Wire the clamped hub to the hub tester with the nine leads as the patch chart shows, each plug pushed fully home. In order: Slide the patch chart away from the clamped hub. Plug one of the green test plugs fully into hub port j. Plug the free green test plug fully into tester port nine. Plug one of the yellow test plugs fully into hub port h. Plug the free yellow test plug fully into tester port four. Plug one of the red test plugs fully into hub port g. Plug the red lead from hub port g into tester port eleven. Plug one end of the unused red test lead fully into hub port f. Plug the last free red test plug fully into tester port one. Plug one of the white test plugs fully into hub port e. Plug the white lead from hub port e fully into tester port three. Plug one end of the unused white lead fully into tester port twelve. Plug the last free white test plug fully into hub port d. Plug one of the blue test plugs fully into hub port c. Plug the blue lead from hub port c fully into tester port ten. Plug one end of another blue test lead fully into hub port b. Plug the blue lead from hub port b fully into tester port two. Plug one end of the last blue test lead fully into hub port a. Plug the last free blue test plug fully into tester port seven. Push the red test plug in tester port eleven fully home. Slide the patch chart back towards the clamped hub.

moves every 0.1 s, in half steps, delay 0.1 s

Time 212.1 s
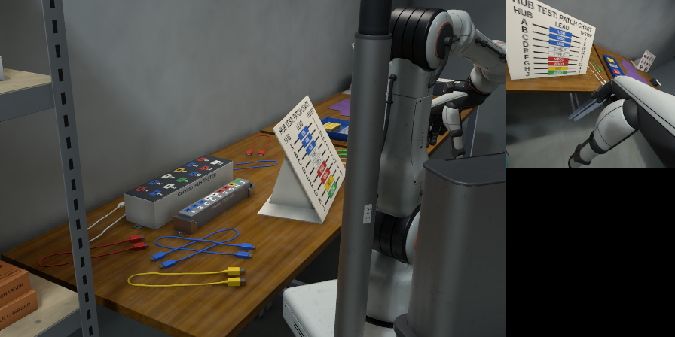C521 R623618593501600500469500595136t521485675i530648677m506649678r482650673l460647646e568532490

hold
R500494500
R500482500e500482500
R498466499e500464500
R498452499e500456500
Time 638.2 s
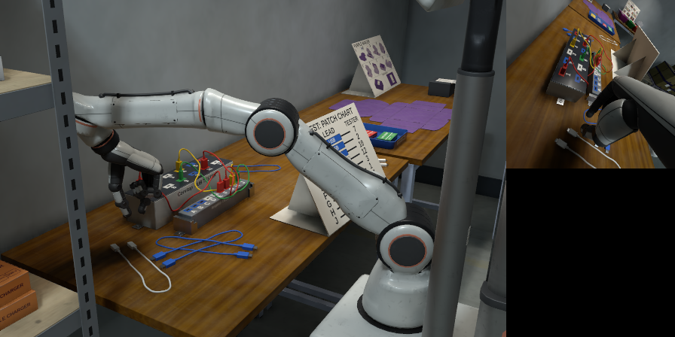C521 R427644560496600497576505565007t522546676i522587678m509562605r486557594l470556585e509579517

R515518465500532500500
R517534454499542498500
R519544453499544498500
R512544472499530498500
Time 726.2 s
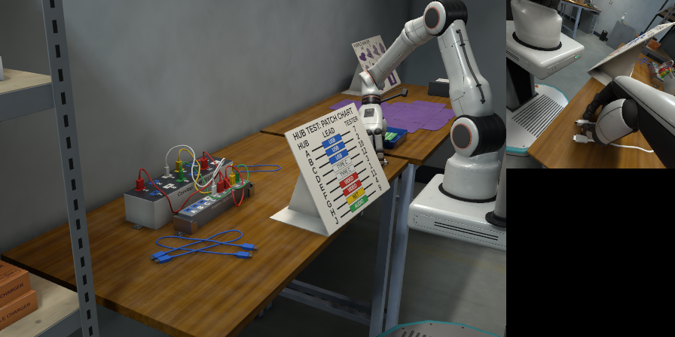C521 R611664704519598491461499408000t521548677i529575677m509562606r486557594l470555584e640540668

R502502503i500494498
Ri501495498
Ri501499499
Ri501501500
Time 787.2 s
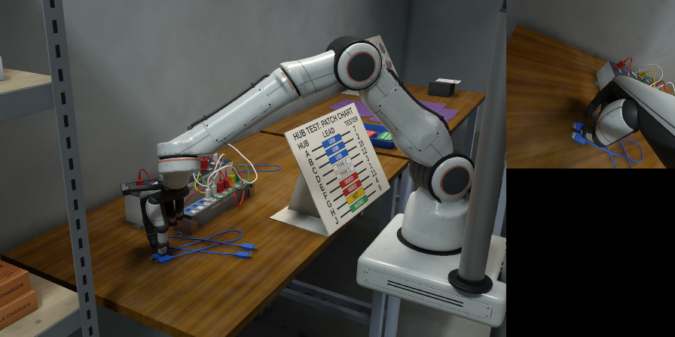C521 R442662548501600498457502590011t521543677i528589679m504562606r486557594l470555584e551551540

hold
Rt501500500i501501500
R506502498500500500500m498500500
R507502496
R508502495
R510502493
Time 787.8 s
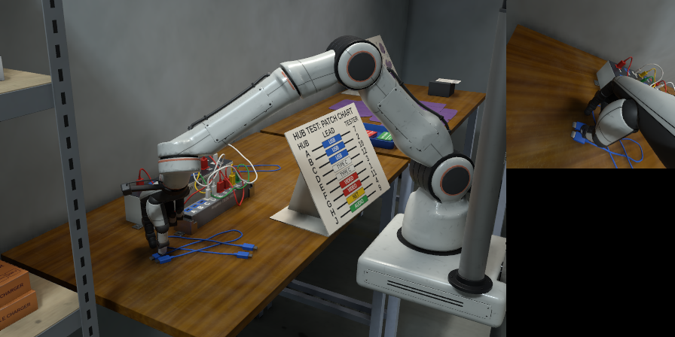C521 R442662547501600498457502590010t521545676i530589678m502562606r486557594l470555584e551551540

R510504493t501498500
R510504493
Rt501497501
Rt500497501
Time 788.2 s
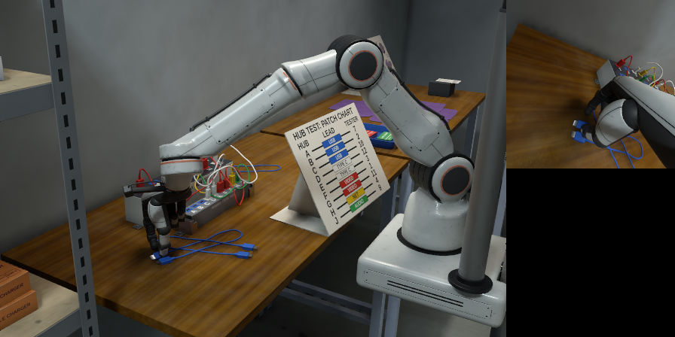C521 R443663546501600498457502590010t522544676i530589678m502562606r486557594l470555584e552550539

Rt500497501
hold
hold
Ri501500500m500500499
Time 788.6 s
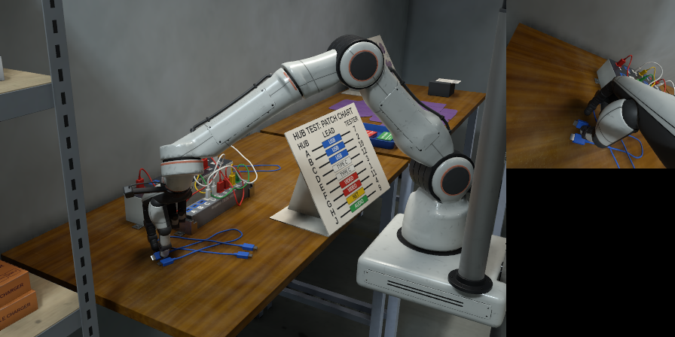C521 R443663546501600498457502590012t521542677i530589678m502562606r486557594l470555584e552550539

Ri506496500m501500500
Ri505496500m502500500
Ri502496500m502500500
Ri500495499m502500500
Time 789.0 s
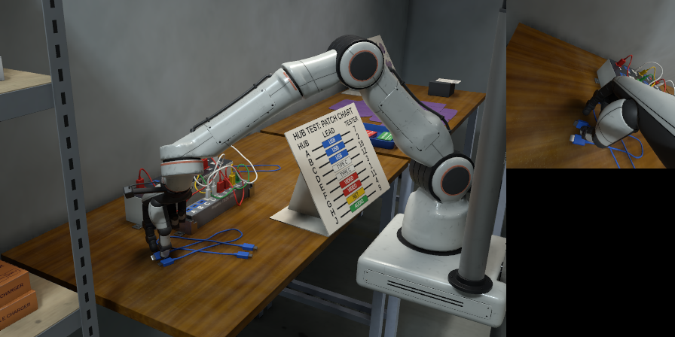C521 R444663546501600498457502590011t521541677i535586678m503562606r486557594l470555584e552550539

Ri499495499m502500500
Ri499494499m502500500
Ri499495499
Ri498494498m501500500
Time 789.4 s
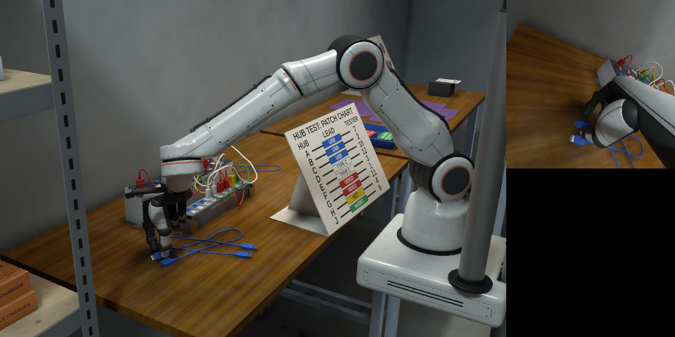C521 R444663546501600498457502590008t521541677i534579677m506562606r486557594l470555584e552550539

Ri498494498m501500500
Ri498494498
hold
Ri498498499m501500500
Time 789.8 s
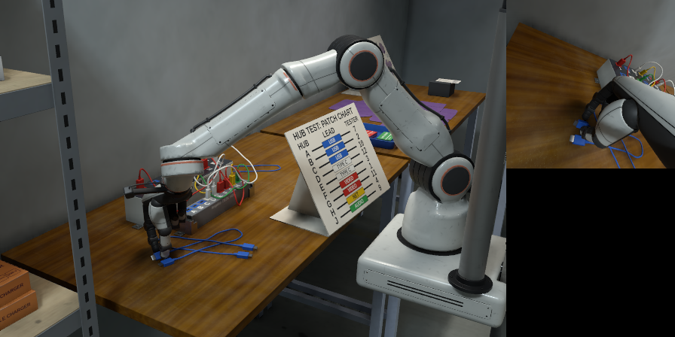C521 R444663546501600498457502590004t521541677i531572675m507562606r486557594l470555584e552550539

hold
Ri499499500
R502500499497500499500i499498500
R502502499494500499500
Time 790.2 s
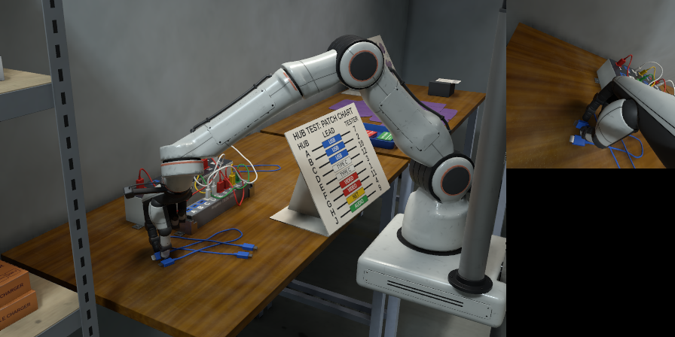C521 R444663546501600498457502590004t521541677i530571675m508562606r486557594l470555584e552550539

R503504501493500497500i499497499
R504506499492500496500
R504506499492500496500
R504504499494500499500i500500499
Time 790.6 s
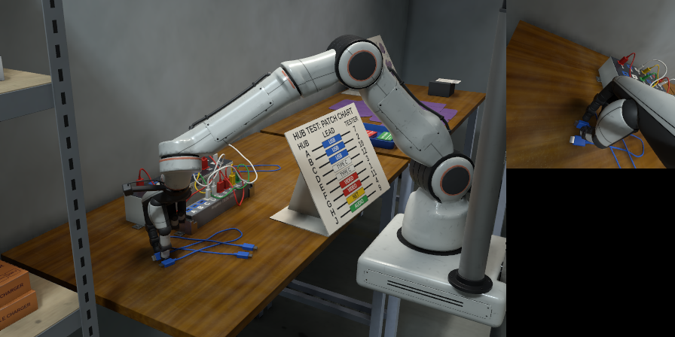C521 R444664545504600493457508590004t521540677i529569674m508562606r486557594l470555584e551551540

R504502499497500499500i501503501
Ri501504501
Ri501503501
Ri500501500
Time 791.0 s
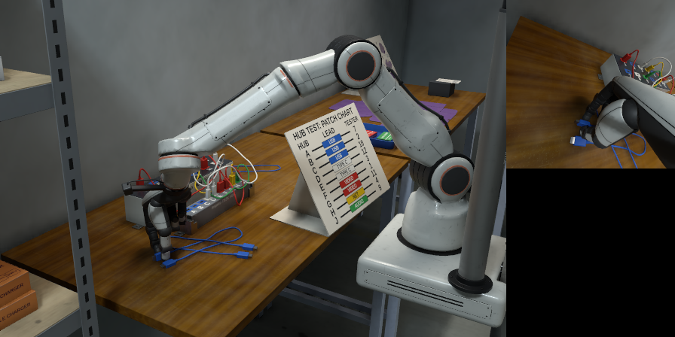C521 R444664545505599491457510590004t521541677i530571675m508562606r486557594l470555584e551550541

Ri500499500
Ri499497499
Ri499496499
hold
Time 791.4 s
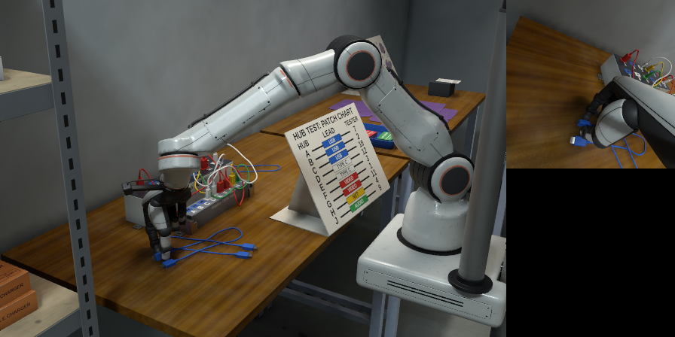C521 R444664545505599491457510590004t522541677i529570674m508562606r486557594l470555584e551550541

Rt500508499i495509503m501500499
Rt501513497i495506502m501500496r500501497l501501498
R504498499t501518495i497499499m501499495r500500496l501501496
R506498501t501514496i499494497m500500495r500500496
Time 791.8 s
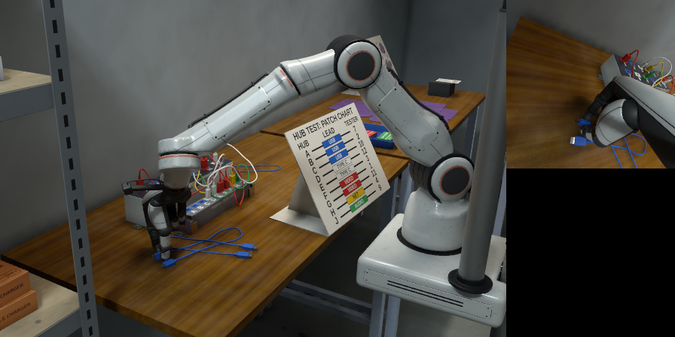C521 R444664545504599491457510590000t521546676i525573675m509562603r486557592l470556583e551550541

R504496502t501512497i501491497m500500495r500500496l501501496
R503484501m500500496r500500496l501501497
R503476501i502490497m500500496r500500496l501501497
R503482501t501512497i502490496m500500496r499501496l500501497
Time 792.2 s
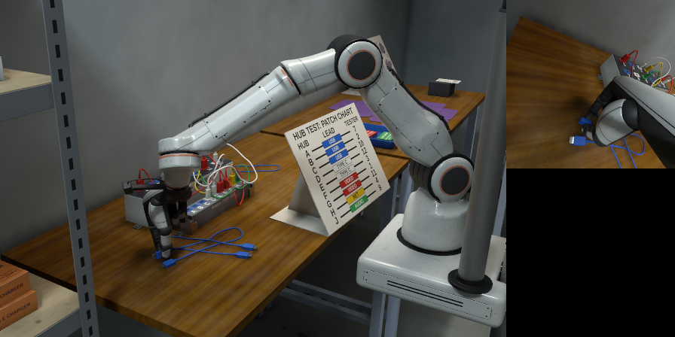C521 R444662545504599491457510590000t520547676i524573676m509562597r486557587l470557578e552549541

R503494501t501513497i502490496m500500496r499501496l500501497
Ri501490496m500500496r500501496l500501497
Rt501513497m500501496r500501497l500501497
R498496497500498500500t501515496i502488495r500501497
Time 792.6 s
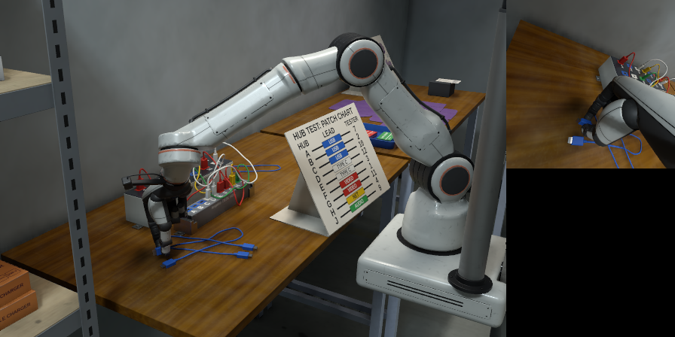C521 R444661545505599491457510590000t520547676i524573675m509562592r486558582l470558574e552549541

R485488488501494502500i502487495m500501497r499502498l500501498
R472480475503488501500t501516496m500501498
R459470463506482501500i502487495r499502499
R449464459505480504500
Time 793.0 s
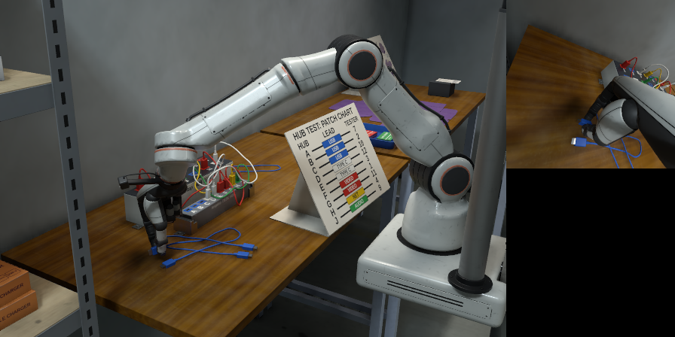C521 R440658541505600493451509587000t519547677i524572676m509564589r486560580l469560572e550552539

R448456467504480502500
R446442480502480503500
R451428499501484502500
R454414514499486503500
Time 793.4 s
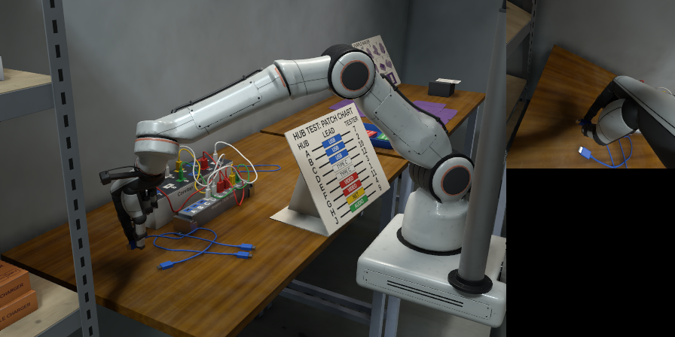C521 R428648535505600497439505579000t518547677i524572676m509564589r485560580l469560572e546556537

R454410521498488501500
R456408524498488501500
R463408524499490503500t501516495i502486494
R472404526499492503500
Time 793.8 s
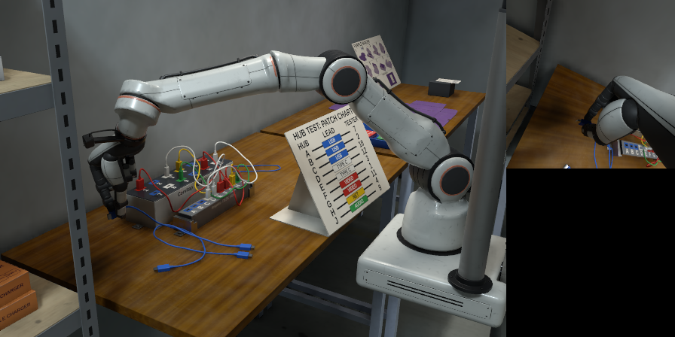C521 R417629540505600497432505573000t518547677i524572676m509564589r485560580l469560572e542560540

R481402526498494501500
R489410527498496501500
R493428522
R497448517500498500500
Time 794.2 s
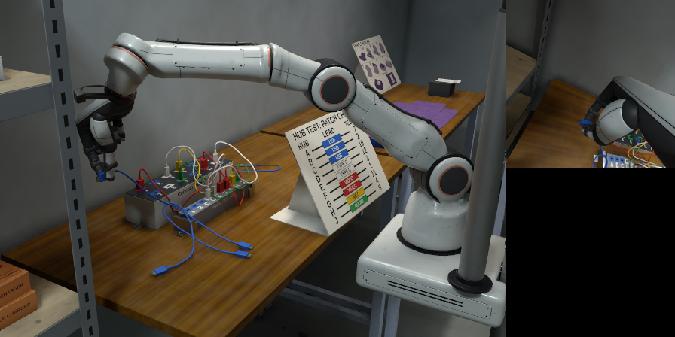C521 R413609545504600497429505570000t518547677i524572676m509564589r485560579l469560572e538565542

R497460514
R499466510e460576497
R504480507e465570497
R507494503e484536498
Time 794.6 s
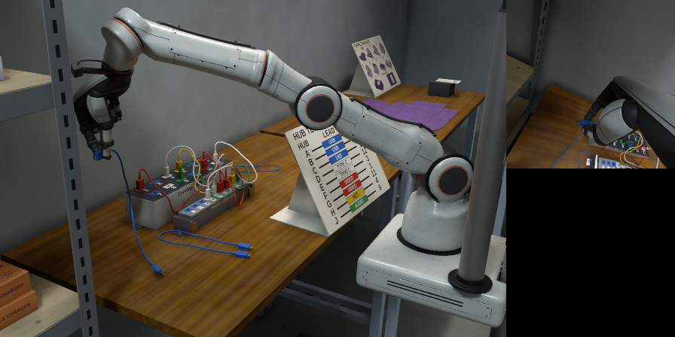C521 R412600548504600497429505570000t518547677i524572676m509564589r485560579l469560572e530579542

Re497510499
hold
Rt501515496i503486494
hold
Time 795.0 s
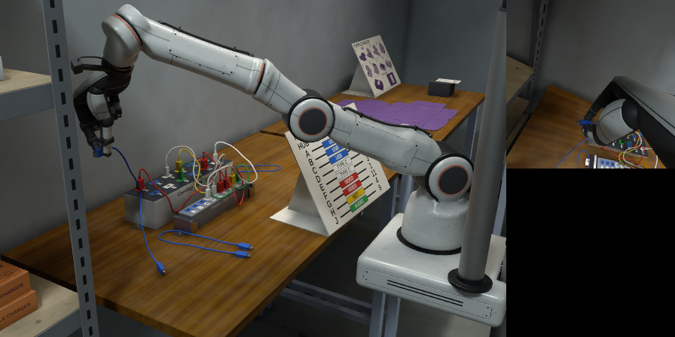C521 R412600548504600497429505570000t518547677i524572676m509564589r485560579l469560572e529580542

hold
hold
hold
hold
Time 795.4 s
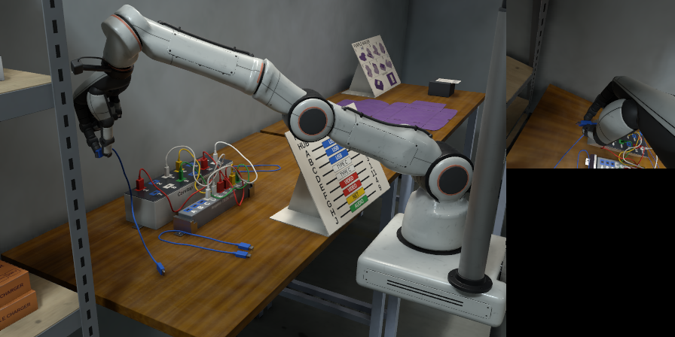C521 R412600548504600497429505570000t517547677i525571675m509564589r485560579l469560572e529580542

hold
hold
R508490504e511484502
R510484508e521466503
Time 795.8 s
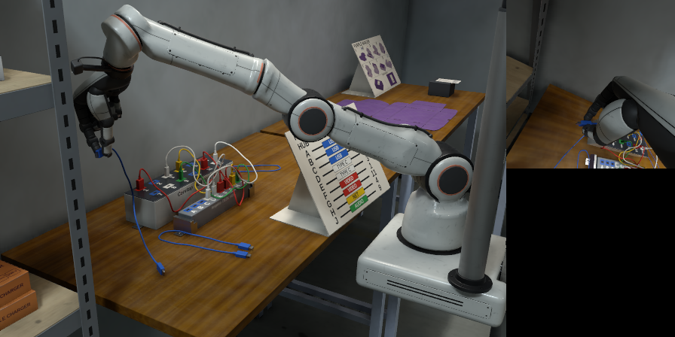C521 R412600548504600497429505570000t517547677i525571675m509564589r485560579l469560572e530578542

R511494517503500501500e532440508
R514514525504500499500e543428510
R516526528504500499500
R516526528
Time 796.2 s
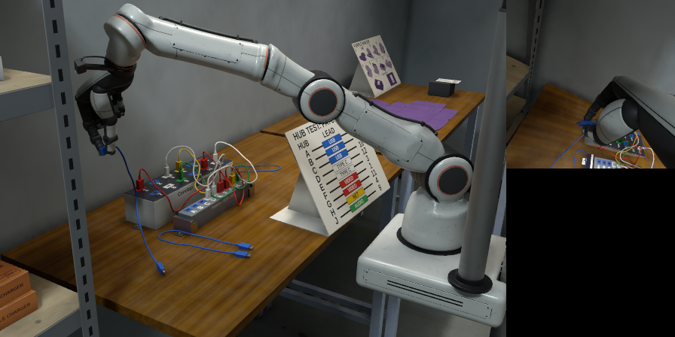C521 R414601552505600499429504570000t517547677i525571675m509564589r485560579l469560572e538565544

R520540537504502499500
R526556547507502500500
R531568554507502500500
R532574560509502499500
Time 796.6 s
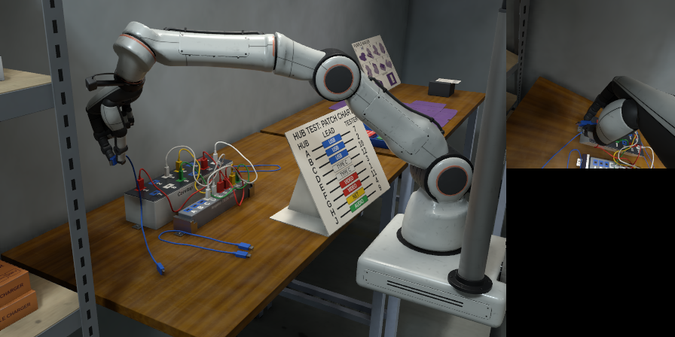C521 R419612561506600503429502570000t517547677i525571675m509564589r485560579l469560572e546555548

R535586568511502498500
R535590568511502498500
R533584562509502499500
R525568541t503515496
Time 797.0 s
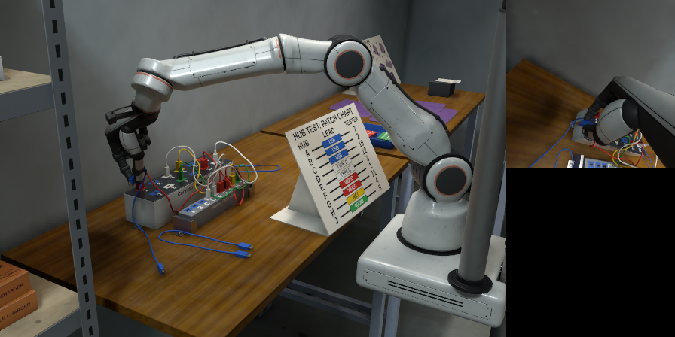C521 R425631575508599509430499571000t517547677i525571675m509564589r485560579l469560572e550551551

R514548522503500501500
R505520508503500501500
hold
hold
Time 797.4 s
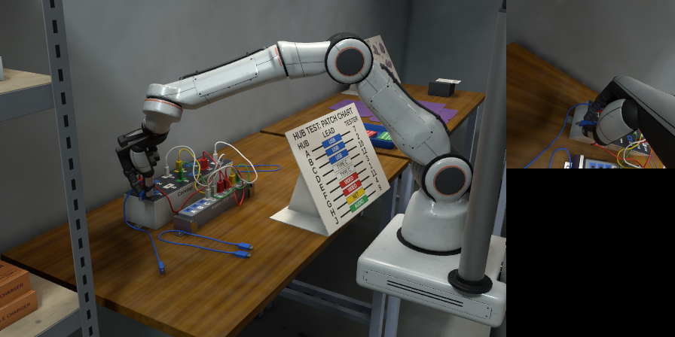C521 R428640580508599511430498572000t517547677i525571675m509564589r485560579l469560572e550551552

hold
hold
hold
hold
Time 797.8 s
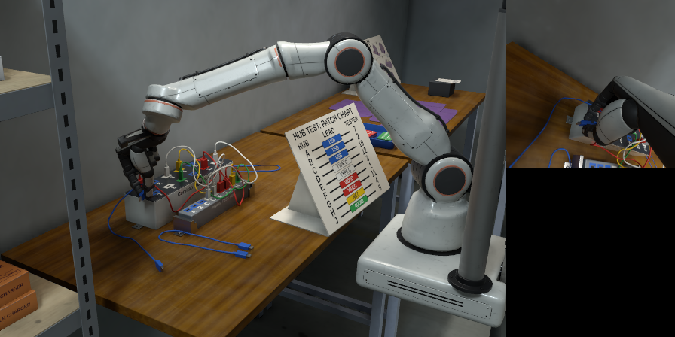C521 R428640580508599511430498572000t517547677i525571675m509564589r485560579l469560572e550551552

hold
hold
hold
hold
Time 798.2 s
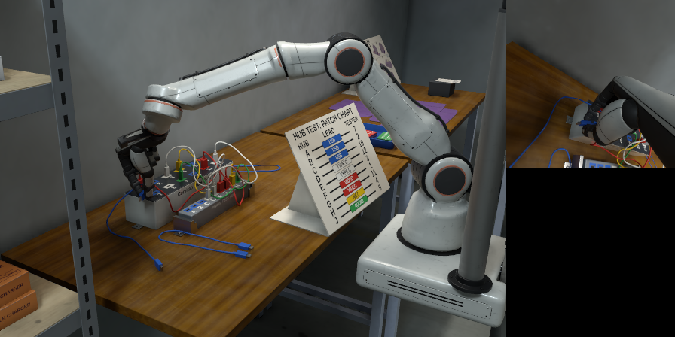C521 R428640580508599511430498572000t517547677i525571675m509564589r485560579l469560572e550551552

hold
hold
R502506499499502498500
R502516499499506498500
R500522500499506498500t504515496i501486494
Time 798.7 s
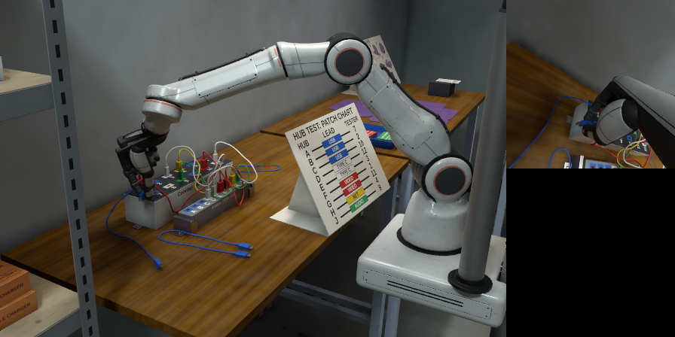C521 R428641579509599511431498573000t517547677i525571675m509564589r485560579l469560572e549552552

R501520502497502499500
R504516502496500501500
R505516504495500503500
R505516504493500504500
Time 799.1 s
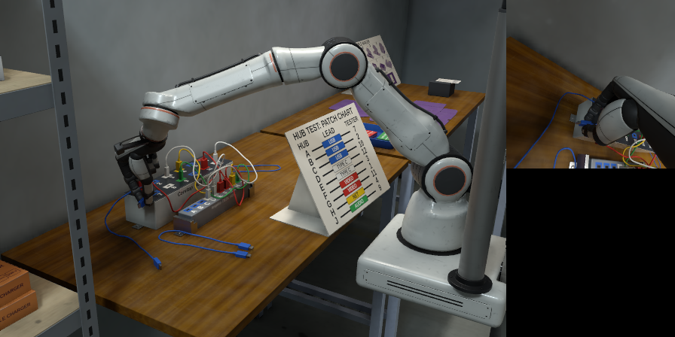C521 R427645579509599508432500574000t517546677i524571675m509564589r485560579l469560572e548553553

R506518506492500505500
R506512506492500505500
R506510506492502505500
R506510506492502505500
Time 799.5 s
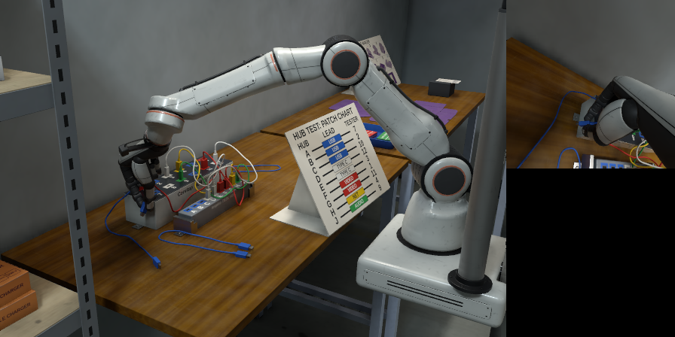C521 R428649580506600503432502574000t517546677i524571675m509564589r485560579l469560572e549552554

R505512504492500505500t506521494i501491497
R502508499
R497504492
R494496487
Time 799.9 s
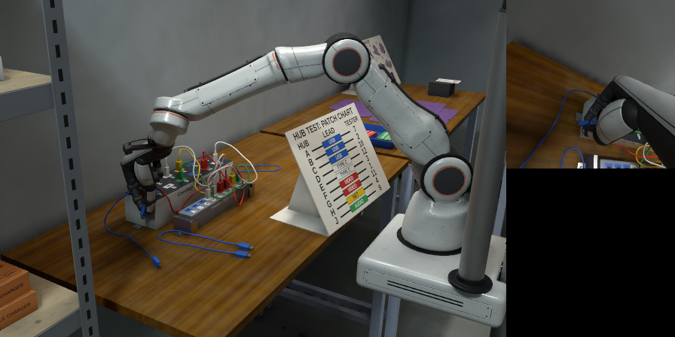C521 R427651579503600498433503574000t517548677i524573676m509564589r485560579l469560572e549552555

R494492487
R496474491t505520494i502487495
R500454493
R508432495502500499500
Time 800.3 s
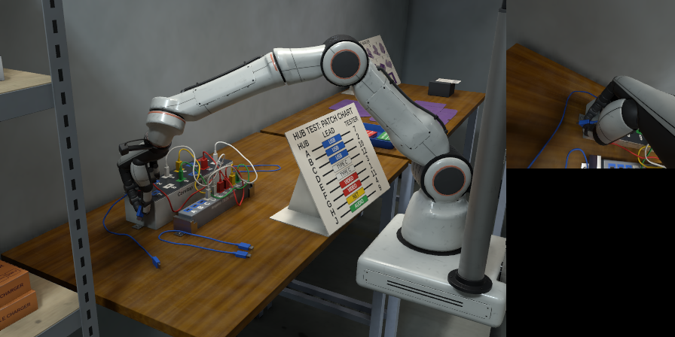C521 R426648577503600498433503574000t517549676i524573677m509564589r485560580l469560572e549551554

R521424496507500496500
R544422498513500491500
R564430499520500487500
R569426503518500488500
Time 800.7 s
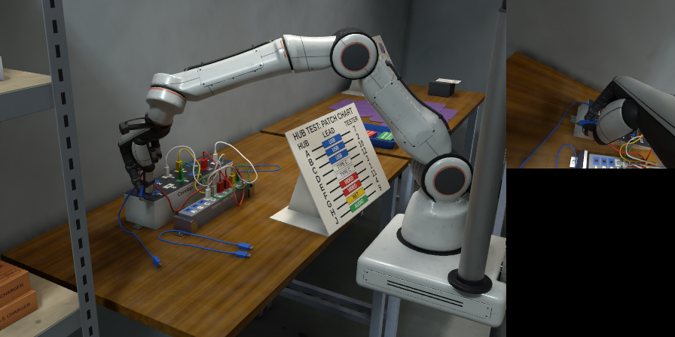C521 R432632576507600505433501574000t517549676i524574677m509564589r485560580l469560572e557545551

R560418508512500492500
R550414522505500497500
R549418538500500500500
R560448559505500497500
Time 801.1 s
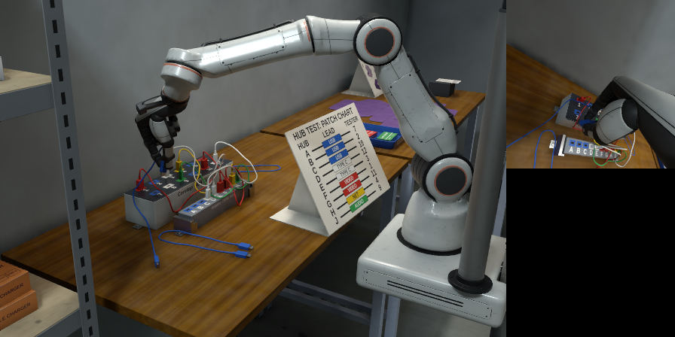C521 R444615580510599513433497574000t517549676i524574677m509564589r485560580l469560572e568538552

R571480575515500490500
R569518572522502483500
R555548555527502480500
R534586533534500475500
